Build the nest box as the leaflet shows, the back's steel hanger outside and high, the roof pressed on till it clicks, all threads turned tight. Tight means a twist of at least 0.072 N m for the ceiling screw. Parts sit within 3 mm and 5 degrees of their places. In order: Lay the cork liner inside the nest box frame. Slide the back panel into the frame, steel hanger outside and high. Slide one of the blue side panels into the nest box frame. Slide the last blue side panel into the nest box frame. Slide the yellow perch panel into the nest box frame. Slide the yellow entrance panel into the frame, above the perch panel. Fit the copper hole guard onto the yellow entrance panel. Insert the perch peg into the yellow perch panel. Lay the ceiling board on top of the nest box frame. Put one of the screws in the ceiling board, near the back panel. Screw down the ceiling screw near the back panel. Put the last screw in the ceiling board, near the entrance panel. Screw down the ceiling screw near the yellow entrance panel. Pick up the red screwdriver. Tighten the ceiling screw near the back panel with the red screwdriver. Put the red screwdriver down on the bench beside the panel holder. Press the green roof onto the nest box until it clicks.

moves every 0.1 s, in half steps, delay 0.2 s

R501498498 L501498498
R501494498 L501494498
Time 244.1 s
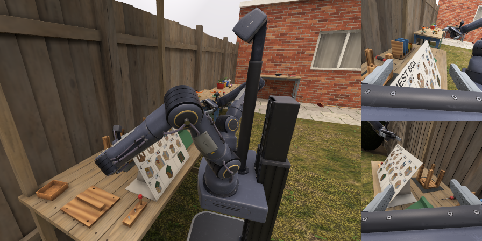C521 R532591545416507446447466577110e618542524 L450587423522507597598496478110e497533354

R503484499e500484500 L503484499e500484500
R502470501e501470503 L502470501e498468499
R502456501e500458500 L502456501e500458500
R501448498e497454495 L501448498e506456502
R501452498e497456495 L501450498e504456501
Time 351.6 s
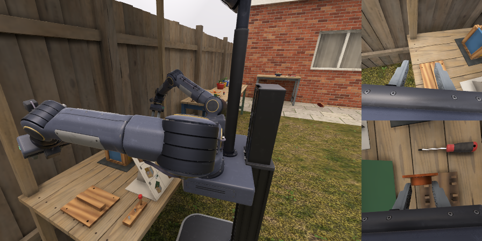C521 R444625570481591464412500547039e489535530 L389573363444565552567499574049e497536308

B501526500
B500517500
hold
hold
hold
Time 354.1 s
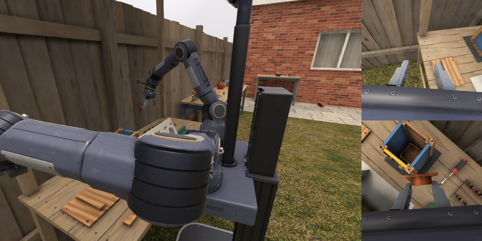C521 R434583518461591488471500596039e503495476 L384573346444565552567500574049e492536291

R491532411500536500500
R491550417500536500500
R493562426500536500500
R496574440497536501500
R498580455499534502500
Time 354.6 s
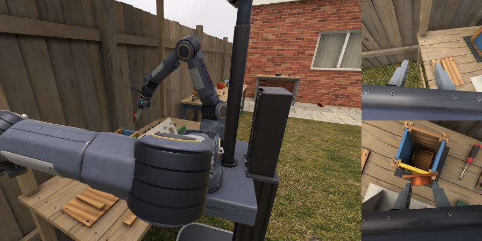C521 R431592494460591502505500600039e505494453 L384573346444565552567500574049e492536291

R500586468500534500500
R500580481500530500500
R503566490500524500500
R505544497500516500500
R504522499499508502500
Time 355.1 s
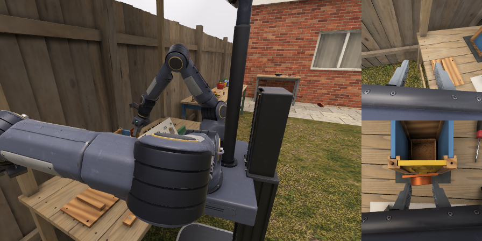C521 R430615484462591515536499593039e494504439 L384573346444565552567499574049e492536291

hold
hold
hold
R489500507500500500500
R477504513
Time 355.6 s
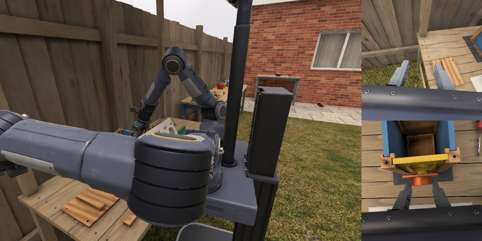C521 R430619484463591517541500591039e490507439 L384573346444565552567500574049e492536291

R476506515501500498500
R481504513
R487502508
R494504504
R499508502
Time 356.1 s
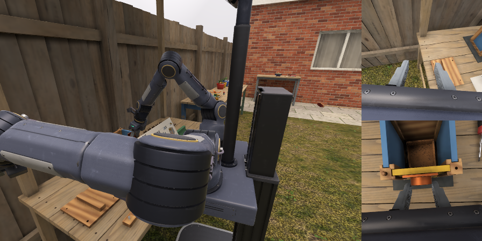C521 R424621486464592517541499591039e486511438 L384573346444565552567499574049e492536291

R501510503
R501510503
R501510503
hold
hold
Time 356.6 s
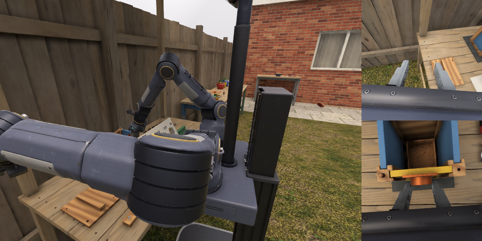C521 R424623487464592517541499591039e484512440 L384573346444565552567500574049e492536291

hold
R500512500
R500524500
R501526503
R501520503
